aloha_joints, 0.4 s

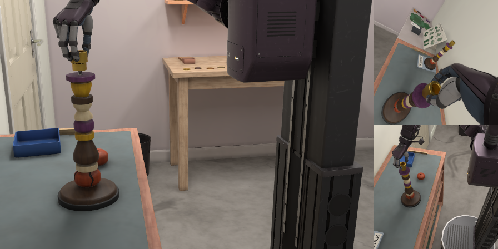R joints 121 30 -110 108 -79 44 -157, 470 30 1203, 0 0 -100, 57 82 0, 28, tips 13 20 104, 20 61 105, 5 61 105, -8 34 48, -18 34 43. Torso joints 771. Base. Camera 477 1033 1359, -22 -93 -30, -97 23 0
[2.108, 0.519, -1.914, 1.886, -1.387, 0.776, -2.739, 0.35, 0.013, 0.020, 0.104, 0.020, 0.061, 0.105, 0.005, 0.061, 0.105, -0.008, 0.034, 0.048, -0.018, 0.034, 0.043, 0.771, 0.000, 0.000, 0.000]

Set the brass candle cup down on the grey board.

[2.132, 0.579, -1.899, 1.880, -1.352, 0.826, -2.762, 0.17, 0.015, 0.045, 0.096, 0.018, 0.047, 0.102, 0.005, 0.048, 0.101, -0.008, 0.034, 0.047, -0.018, 0.035, 0.043, 0.771, 0.000, 0.000, 0.000]
